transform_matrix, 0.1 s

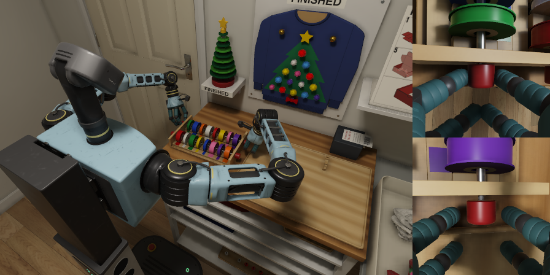R 558 -251 42, 24 29 -93, 97 4 26, 36, tips 18 -26 131, 19 26 131, -19 26 131, -19 -26 131. L 542 127 39, -30 -39 -87, -94 -3 34, 19, tips 19 17 131, 19 -18 131, -19 -6 131, -19 6 130. Base. Camera -218 -510 802, 63 40 -66, 51 -86 -4
right matrix: -0.109 0.965 0.237 0.558 0.957 0.037 0.288 -0.251 0.269 0.258 -0.928 0.042; gripper: 0.036; thumb: 0.018 -0.026 0.131; index: 0.019 0.026 0.131; middle: -0.019 0.026 0.131; ring: -0.019 -0.026 0.131
left matrix: 0.161 -0.939 -0.303 0.542 -0.921 -0.032 -0.389 0.127 0.356 0.342 -0.870 0.039; gripper: 0.019; thumb: 0.019 0.017 0.131; index: 0.019 -0.018 0.131; middle: -0.019 -0.006 0.131; ring: -0.019 0.006 0.130
base: 0.000 0.000 0.000

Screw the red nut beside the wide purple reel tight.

right matrix: -0.120 0.953 0.276 0.558 0.957 0.037 0.288 -0.250 0.265 0.299 -0.917 0.041; gripper: 0.030; thumb: 0.018 -0.022 0.130; index: 0.019 0.021 0.130; middle: -0.019 0.021 0.130; ring: -0.019 -0.022 0.130
left matrix: 0.161 -0.939 -0.303 0.542 -0.921 -0.032 -0.389 0.128 0.355 0.342 -0.870 0.039; gripper: 0.004; thumb: 0.019 0.006 0.127; index: 0.019 0.001 0.123; middle: -0.019 0.011 0.122; ring: -0.019 -0.011 0.121
